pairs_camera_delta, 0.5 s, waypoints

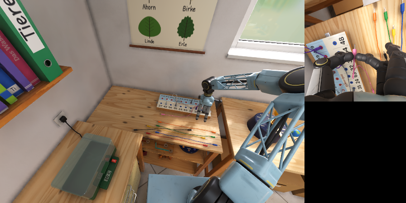R 445 78 1047, 15 73 66, -54 62 -56, 4, tips 0 -16 159, 30 94 177, 0 11 160, -30 106 171. Base. Camera 932, 0 -70 -72

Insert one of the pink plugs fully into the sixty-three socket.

position x=-78 y=-37 z=+41 rotation rx=+20.0 ry=-17.1 rz=+19.5 grip=-4 thumb thumb_x=+0 thumb_y=+16 thumb_z=-11 index index_x=+0 index_y=+0 index_z=+0 middle middle_x=+0 middle_y=-23 middle_z=-16 ring ring_x=+0 ring_y=-5 ring_z=+3 | base forward=+0 left=+0 turn_left=+0.0
